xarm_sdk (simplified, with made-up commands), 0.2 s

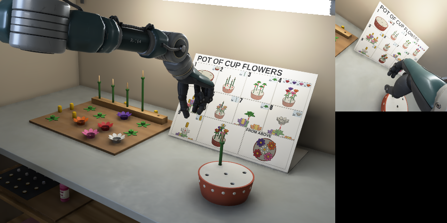R 293 -680 180, 3 -3 -100, 88 -47 4, 26, tips 15 26 124, 23 67 125, 7 68 125, -10 41 66, -22 39 59. Base. Camera -699 -898 543, 90 26 -34, 29 -96 3
arm.set_servo_cartesian([292.9, -680.1, 179.6, 177.6, 0.6, 62.2])
arm.set_gripper_position(233)
arm.move_thumb(14.8, 26.0, 124.3)
arm.move_index(23.2, 67.0, 124.9)
arm.move_middle(6.7, 67.7, 124.9)
arm.move_ring(-9.8, 40.7, 66.2)
arm.move_little(-21.6, 39.1, 59.2)
base.move(0.0, 0.0, 0.0)

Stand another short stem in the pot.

arm.set_servo_cartesian([323.0, -632.0, 179.1, 178.1, 0.4, 60.7])
arm.set_gripper_position(229)
arm.move_thumb(15.0, 26.8, 124.3)
arm.move_index(23.2, 67.1, 124.9)
arm.move_middle(6.6, 67.8, 124.9)
arm.move_ring(-9.8, 40.7, 65.8)
arm.move_little(-21.3, 39.2, 58.8)
